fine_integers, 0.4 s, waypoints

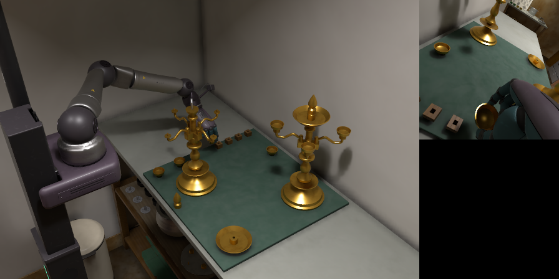R 622 143 92, 18 0 -98, 0 -100 0, 25, tips 15 19 124, 15 72 125, 7 45 64, -10 42 58, -22 41 52. Base. Camera -218 -1239 1258, 42 69 -59, 85 -53 -3
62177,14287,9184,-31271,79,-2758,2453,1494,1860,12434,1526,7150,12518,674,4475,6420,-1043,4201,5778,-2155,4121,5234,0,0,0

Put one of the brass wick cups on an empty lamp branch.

62812,10987,26199,-29771,-8101,-2648,1033,1509,2633,12335,1613,6384,12368,674,4477,6411,-1069,4226,5745,-2107,4116,5234,3,23,0
